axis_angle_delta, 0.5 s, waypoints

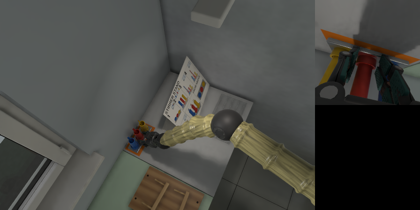R 1016 -275 37, 70 1 -71, -2 100 -1, 47. Base. Camera 528 32 1467, 33 -34 -88, -86 -49 -13

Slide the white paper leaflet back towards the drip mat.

position: -4.3 -0.1 0.3; rotation: -0.18 -0.98 -0.04 0.2
